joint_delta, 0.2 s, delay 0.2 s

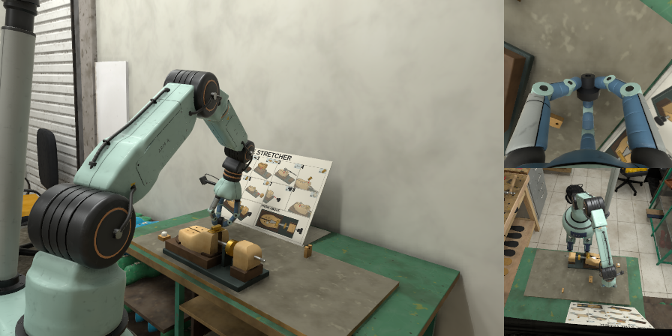R joints -20 42 75 12 58 16, 531 254 56, -11 19 -98, 99 -3 -11, 22, tips 0 -19 146, 17 9 146, -16 9 146. Torso joints 283. Base. Camera -269 -555 465, 75 64 -20, 66 -75 5

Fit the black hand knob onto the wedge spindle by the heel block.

R544387609491503510485t500506498i491495496m508495496 B500500500
